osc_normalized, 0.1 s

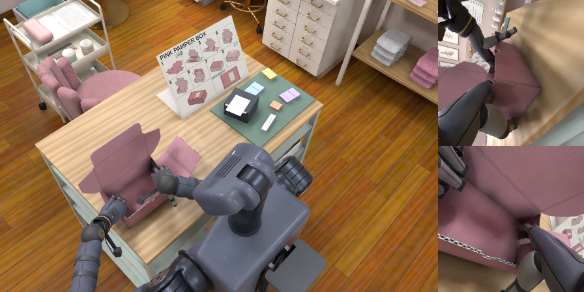R 473 -80 865, -12 -18 -98, 96 -26 -7, 96, tips 15 -31 111, 21 125 111, 7 128 111, -15 126 108, -30 122 87. L 540 106 863, 56 -15 -81, 2 99 -17, 14, tips 13 -32 124, 21 -60 125, 4 -62 124, -13 -63 122, -27 -65 110. Base. Camera -181 371 2233, 39 -44 -81, -72 -69 3

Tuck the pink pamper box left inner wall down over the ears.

[0.000, 0.000, 0.000, 0.000, 0.000, 0.000, -1.00, 0.000, 0.000, 0.000, 0.000, 0.000, 0.000, 0.000, 0.000, 0.000, 0.000, 0.000, 0.000, 0.000, 0.000, 0.000, 0.002, 0.001, 0.011, 0.009, 0.023, -0.001, 0.19, 0.003, 0.026, 0.003, 0.000, -0.024, 0.000, -0.001, -0.023, 0.000, 0.000, -0.018, 0.000, 0.000, -0.019, 0.000, 0.000, 0.000, 0.000]
